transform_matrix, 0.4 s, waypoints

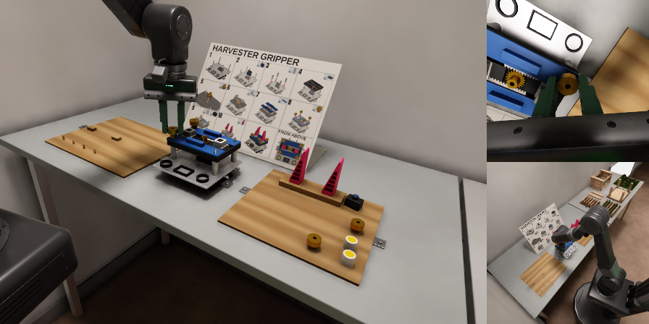R 485 -128 111, 0 0 -100, -35 94 0, 25. Base. Camera -116 -477 399, 85 24 -47, 31 -95 7
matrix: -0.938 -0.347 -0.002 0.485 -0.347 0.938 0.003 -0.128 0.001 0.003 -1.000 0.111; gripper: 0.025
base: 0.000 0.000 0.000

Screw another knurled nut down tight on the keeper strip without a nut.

matrix: -0.998 -0.058 -0.002 0.485 -0.058 0.998 0.003 -0.129 0.002 0.003 -1.000 0.112; gripper: 0.040
